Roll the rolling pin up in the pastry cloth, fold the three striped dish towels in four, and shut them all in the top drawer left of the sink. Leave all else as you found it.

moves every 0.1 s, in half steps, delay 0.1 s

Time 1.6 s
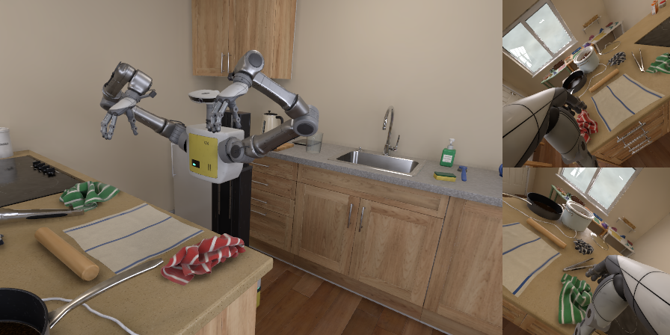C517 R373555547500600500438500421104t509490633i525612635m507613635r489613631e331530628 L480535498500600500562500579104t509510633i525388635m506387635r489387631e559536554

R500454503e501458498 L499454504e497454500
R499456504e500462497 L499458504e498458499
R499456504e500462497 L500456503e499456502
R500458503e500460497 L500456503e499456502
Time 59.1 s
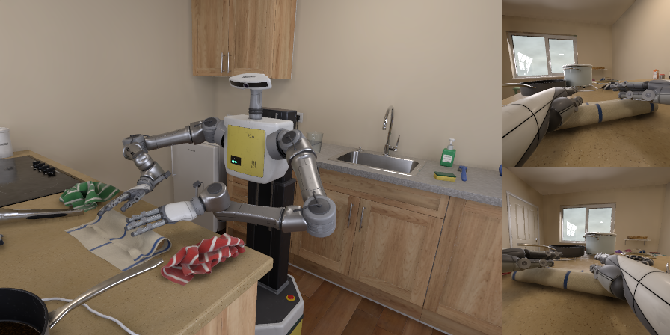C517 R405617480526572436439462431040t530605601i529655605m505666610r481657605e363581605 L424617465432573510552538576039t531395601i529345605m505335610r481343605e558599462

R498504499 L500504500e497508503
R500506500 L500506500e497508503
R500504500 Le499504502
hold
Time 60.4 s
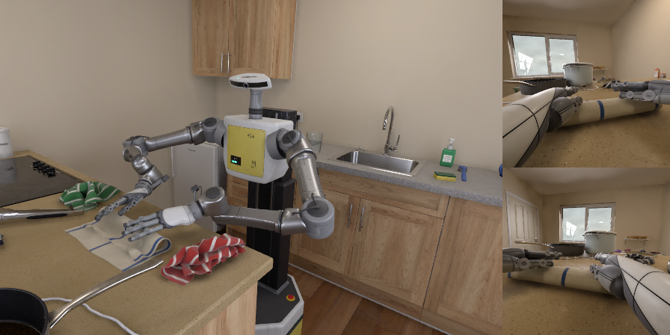C517 R404620478526572436438461431040t531605601i529655605m505666610r481657605e364583604 L423620464432573510552538576039t531395600i529345605m505335610r481343605e558601463

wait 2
R500500503 L502500504
R502502504 L502502504
L502504504
R505502504t500499501 L503504505
R508502509 L506502508t499502503
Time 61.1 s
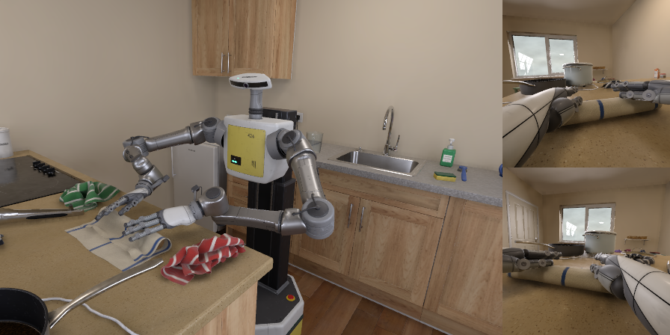C517 R404620479526572436439461431039t531606600i529655605m505666610r481657605e364583604 L424620464432573510552538576038t531394599i529345605m505335610r481343605e558602463

R511500515 L511500512r500501501
R513498516t499498503 L513500516t499503503
R513498516 L513500516t499503503
R513498516r500499501 L513500516r500500501
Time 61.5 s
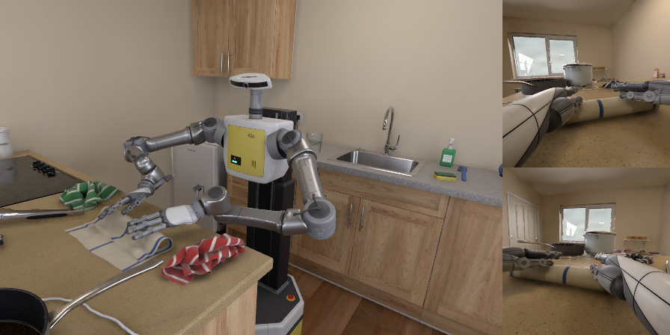C517 R406620481526572436439461431039t531605600i529655605m505666610r481657605e364584606 L425620466432573509552539576039t531395600i529345605m505335610r481344605e559602464

R513500516 L513500516e507500501
R513498516r499499501 L511500518e506498500
R513498516t500500499 L510502516t500499499r499503503e504502501
R511498515t500501499 L510502516r499504504e506504502
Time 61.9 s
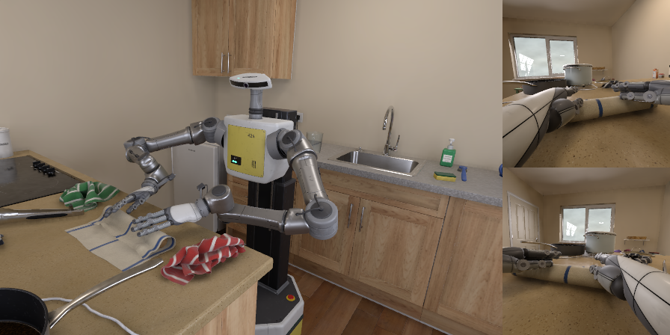C517 R409620484526572436439461431041t530604602i529655605m505666610r481656605e364585607 L428620469432573509552539576041t530397603i529345605m505335610r482341602e561602464

R512498513 L510500516e506504502
L506500511r498503503e504502501
Le502502501
R502500501 Lr498502502
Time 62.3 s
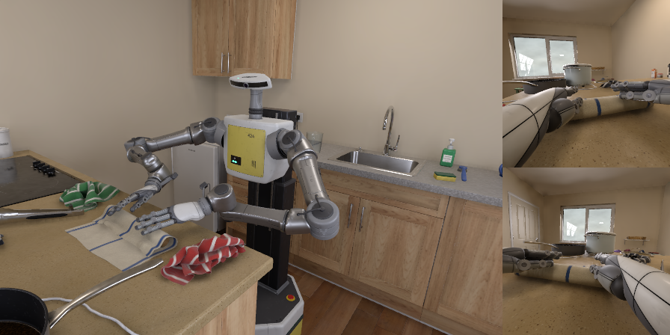C517 R411620487526572436439461431040t530605601i529655605m505666610r481656605e364586609 L430620472432573509552539576040t530396601i529345605m505335610r482343605e562603464

L502502501502500501500
Lr497502502
hold
hold
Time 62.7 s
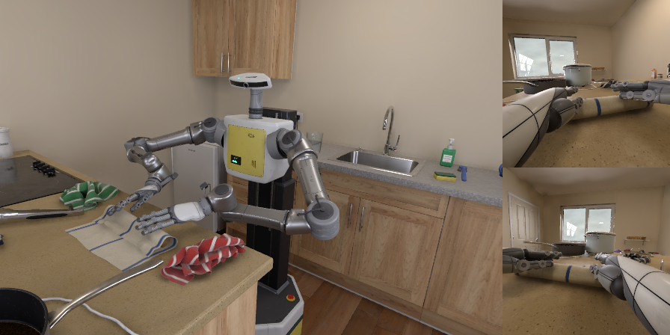C517 R411620487526572436439461431040t530605601i529655605m505666610r481657605e364586609 L430620472432573509552539576040t530396601i529345605m505335610r482344605e562603465

Rr499499502
hold
L502500501r497502503
hold
R505500504 L505500504
R508500509500498497500 L508502509503502500500
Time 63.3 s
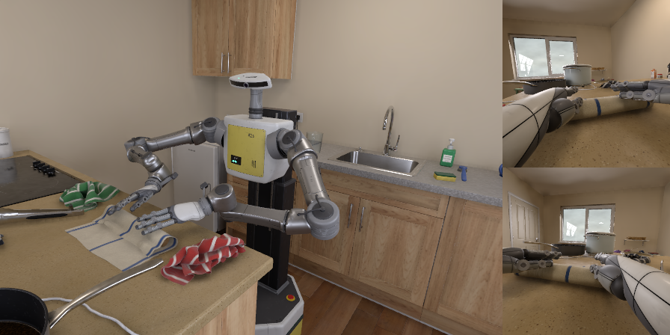C517 R411620487525572436439461432040t530605601i529655605m505666610r481658604e364585609 L430620472432573509552539576040t530396601i529345605m505335610r481343604e563603465

R509500513r499497503 L512502513
R510500516501496498500 L512500513503502500500
R510500516 L512500513503504500500r497504504
R510500516501496498500r498498503 L512502513
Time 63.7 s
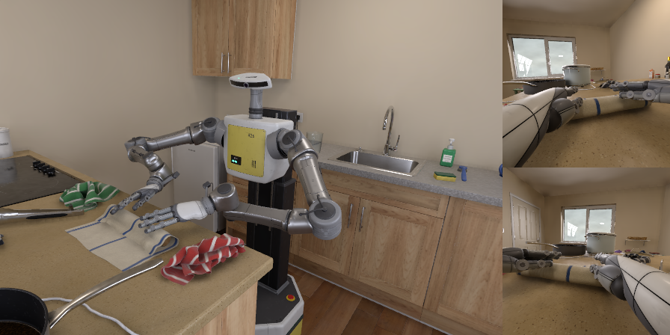C517 R412620489526572436440461431040t530605601i529655605m505666610r482657605e364585610 L432619474432573510553539575040t530396601i529345605m505335610r481343605e564603465

R510500516 L512502513
R510500516500498497500 L512500513503502500500e511496499
R511500515500498497500 L514500512e513492498
R511500515500496497500r497496504 L514500512504504501500
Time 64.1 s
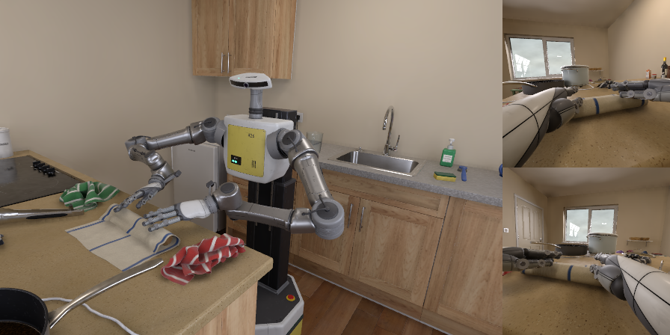C517 R414619493527572437441460430040t530605601i529655605m505666610r482658604e363585613 L434619477432573511555540574040t530396601i529345605m505335610r481344605e567603465

R511500515r497496504 L512502513
R511502515503496497500 L512502513503502500500r498503503
R511504515r497496503 L514502512503502500500
R511504515r496494505 L514502512
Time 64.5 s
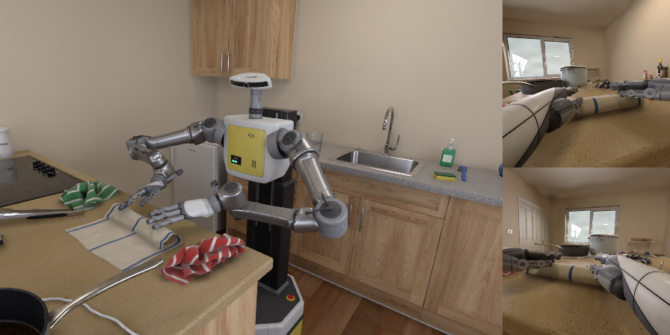C517 R416618496528572437443460428040t530605601i529655605m505666610r482656606e363584615 L437619479432572512556540573040t530396601i529345605m505335610r481343605e569602465

R509504511501498496500r496498501e501508508 L509500508503502500500
Rr495498500e500508506 L505502504r497504505
Rr495496501
Rr495500497
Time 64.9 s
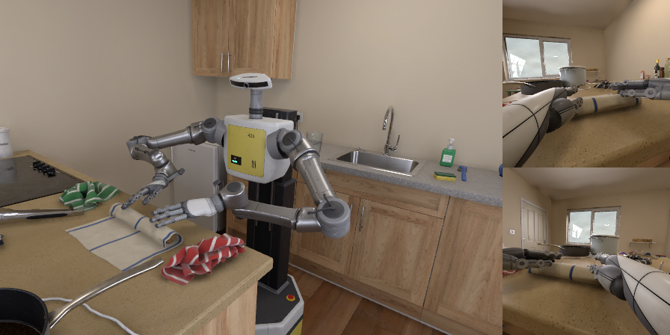C517 R417618498529572437444459428040t530605601i529655605m505666610r482656607e363585617 L439619481432572513557540572040t530396601i529345605m505335610r481343604e571602466

Rr495500496
Rr496500498
Rr498498502
R500500503501500498500
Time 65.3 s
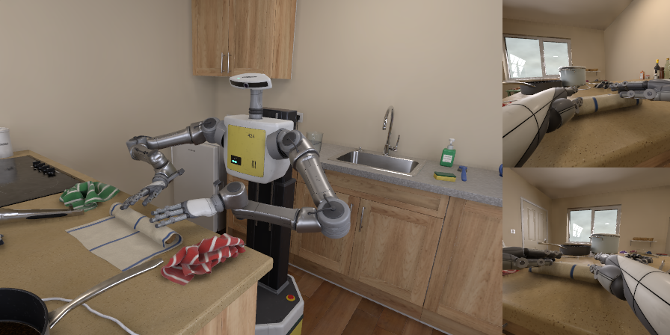C517 R417619498530572437444460428040t530605601i529655605m505666610r478657601e363585617 L439619481432572513557540572040t530396601i529345605m505335610r481343605e571602466

Rr499497504 L502502501504500498500r496505505
R502500501r500498503
Rr500497504
Rr500496506
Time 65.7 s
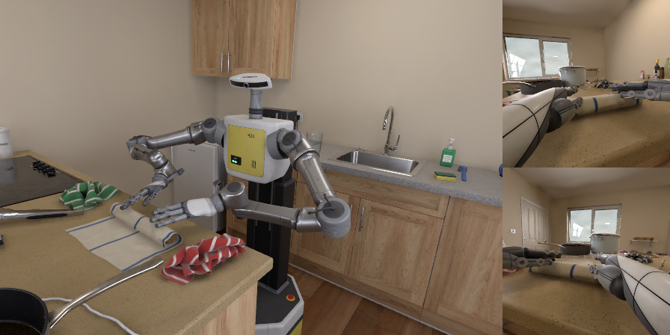C517 R417619498530572438444461427040t530605601i529655605m505666610r479657602e363585617 L439619481432572514557540572040t530396601i529345605m505335610r481343605e571602466

hold
Rr500497505
hold
Lr496505506
Rr499496505 Lr496506506
Lr496506506
Rr499495505
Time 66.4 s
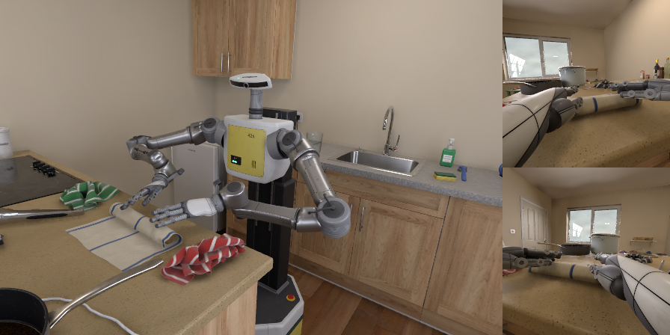C517 R417619498530572437443461428040t530605601i529655605m505666610r481658604e363585617 L439619481432572514557540572040t530396601i529345605m505335610r481343605e571602466

Rr499495505
hold
hold
hold
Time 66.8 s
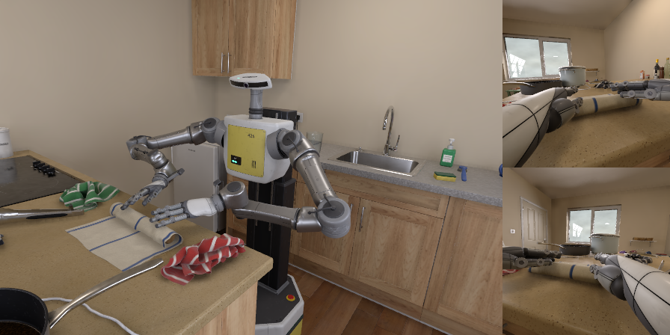C517 R417619498529572437444460428040t530605601i529655605m505666610r481657605e363585617 L439619481432572513557540572040t530396601i529345605m505335610r481343605e571602466

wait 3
Rr498496505
hold
R498502496 L495504496
R494502489r498495505 L492504491r497506506
R493502486 L489504488
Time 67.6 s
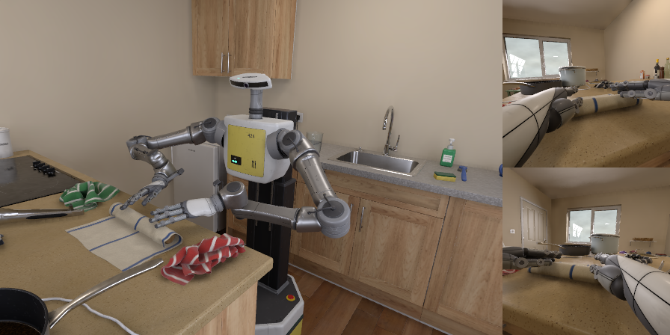C517 R416619497529572437444460428040t530605601i529655605m505666610r481657605e363585617 L438619480432572513557540572040t530396601i529345605m505335610r481343605e571602466

R493502486 L489504488
R491502487 L491504487
R491502487 L491504487
R492504488 L489504488
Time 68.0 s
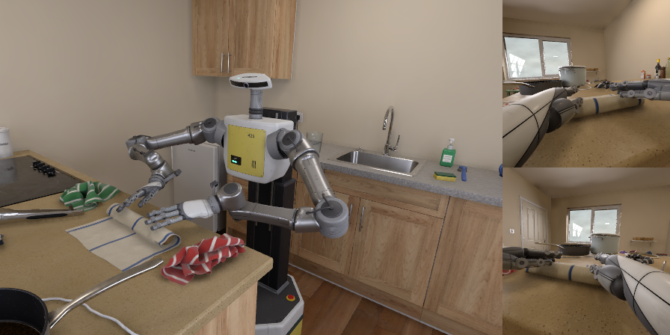C517 R414619494530572438444460428040t530605601i529655605m505666610r481655606e363584615 L436619477432573514557540572040t530396601i529345605m505335610r481345606e570602465

R491504487r499497503 L489504488
R491502487 L489504488r497504504e490492494
R491502487 L491504487
R492502488r499498502 L491504487r498503504
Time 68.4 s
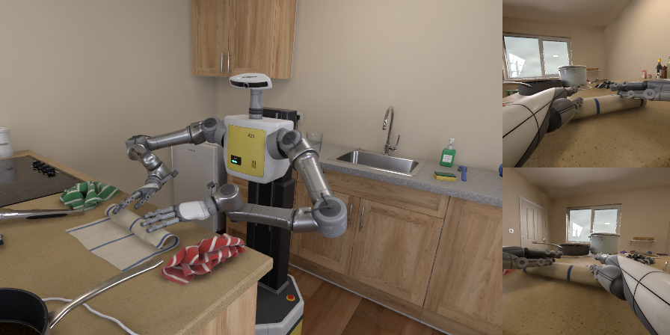C517 R412619491530572438444461427040t530605601i529655605m505666610r481655607e363584614 L434619474433573514557540572040t530396601i529345605m505335610r480345606e568601464

R491502487 L489504488r497503503
R491502487r499499501 L491504487r498503503
R491502487 L491504487r498503503
R491502487r499500501 L489504488r498502502
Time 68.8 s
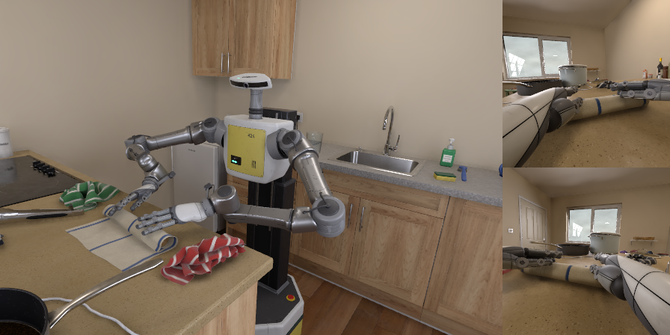C517 R410620488530572438444461427040t530605601i529655605m505666610r481655607e363583612 L431620471433573514557539572040t530396601i529345605m505335610r481345607e566600464

R492500488r499500501 L489504488r498501502
R492500488 L492502488
R492502488 L492502488r498502502
R495504490 L494504492
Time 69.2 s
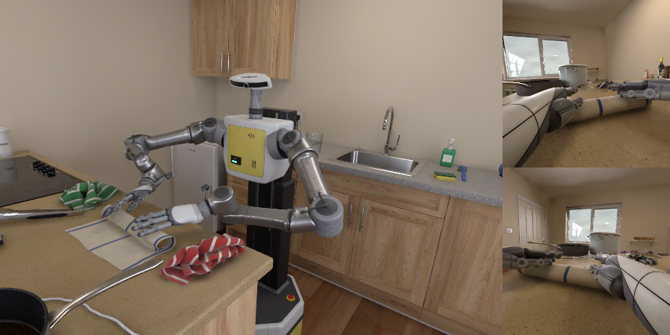C517 R407620485530572438444461427040t530605601i529655605m505666610r481657605e363583610 L429620468433573514557539572040t530396601i529345605m505335610r481343605e565600463

hold
Rr499498502 L500502500
R502502501
Lr498501501
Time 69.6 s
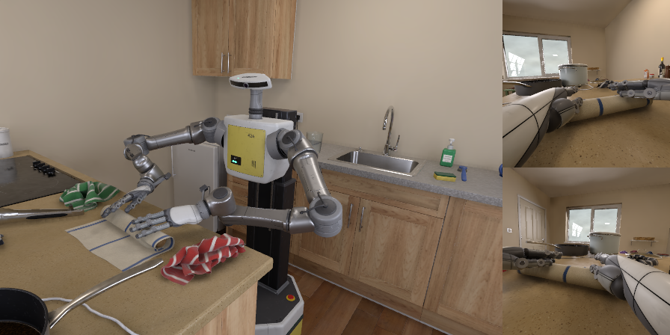C517 R407620485529572438444461427040t530605601i529655605m505666610r481656606e363583610 L429620468433573514557539572040t530396601i529345605m505335610r480345606e564600463

hold
Lr499500500
R500500500r499499501 L498502499
R495500493 L494502492
R489502485r499499500 L489500485
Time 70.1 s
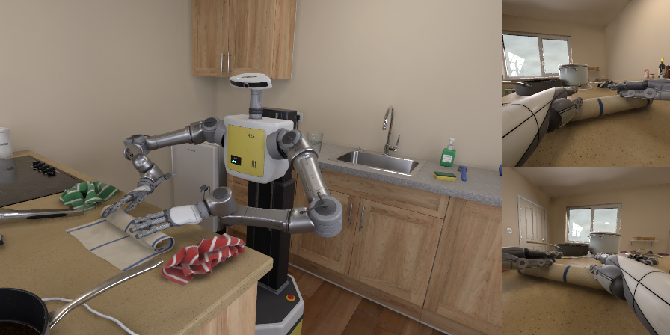C517 R407620484530572438444461427040t530605601i529655605m505666610r481656606e363582610 L428620467433573514557539572040t530396601i529345605m505335610r481344606e564600463

R486502483 L486502483t500499499
R486500483 L486502483
R486500483 L487502481t500501501
R486500483t499498502r500501500 L486502483e485494495
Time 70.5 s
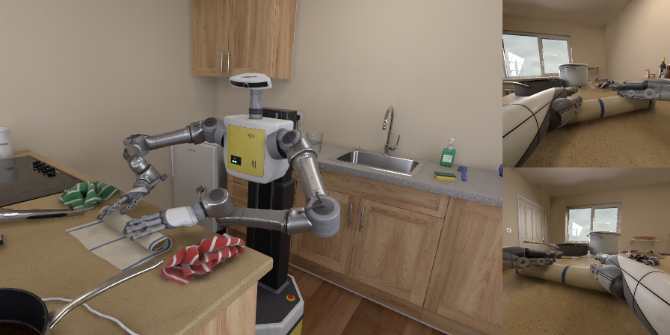C517 R404620481530572438444461427038t531606599i529655605m505666610r480655606e363582608 L426620464433573514557539572038t531394599i529345605m505335610r480344606e561599463

R486500483t499497503 L486502483t499502503r499500500
R489498482r501501500 L487500481
R489498482t499497504r501500500 L487500481t499503504
R487500481t499497504 L486500483r501500500
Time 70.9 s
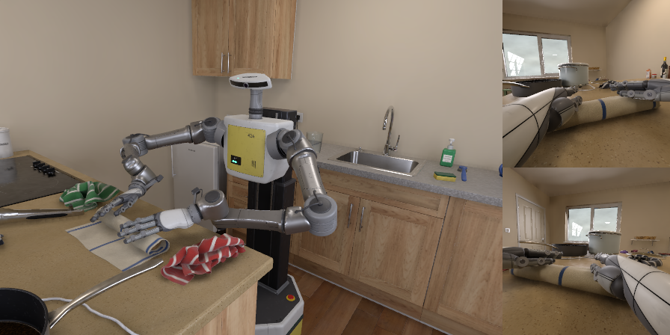C517 R401620477530572438444461427039t531606599i529655605m505666610r481657605e363580605 L423620460433573514557539572038t531394599i529345605m505335610r480344605e559598462

R486500483t499497504 L487500481t499504504
R487500484 L487500484t499504504
R487498484 L487498484
R487498484 L487500484t499503504
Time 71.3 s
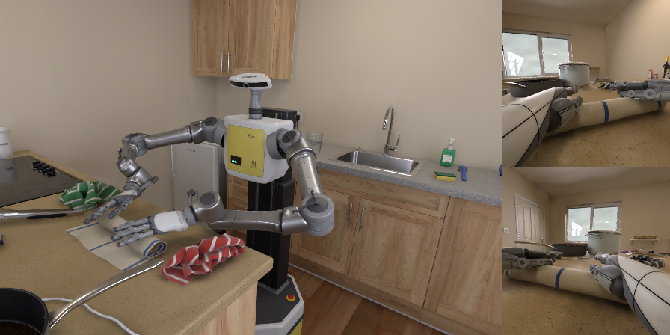C517 R398620473530572438443461427040t530605601i529655605m505666610r481656606e364579602 L420620456433573515557538572039t531395600i529345605m505335610r481344606e556597461

R487498481 L486500483t499502503
R487498481 L486500483
R487500484 L487500481t499503503
R489498485t500499501 L489500485t499502502
